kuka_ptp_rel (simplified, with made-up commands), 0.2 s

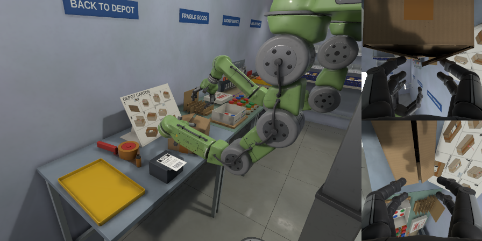R joints -16 -3 62 64 33 -118 27, 612 -71 244, 47 2 -88, 79 45 43, 63, tips 18 -39 146, 18 39 147, -18 39 146, -18 -40 147. L joints 12 -9 30 77 88 -89 -138, 570 80 144, 48 -77 -42, 85 53 1, 69, tips 17 45 146, 18 -40 146, -18 -43 146, -18 43 146. Torso joints 769. Base. Camera -144 715 614, 69 -59 -41, -64 -77 3

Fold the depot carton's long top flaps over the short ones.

R: PTP_REL {A1 -0.07, A2 -0.17, A3 0.79, A4 0.07, A5 0.47, A6 -0.94, A7 0.51}
R: GRIP(61.0)
R: SET_index({index_x 0.0, index_y -1.2, index_z 0.5})
L: PTP_REL {A1 0.05, A2 -1.62, A3 3.58, A4 3.39, A5 0.29, A6 -3.37, A7 6.08}
L: GRIP(73.3)
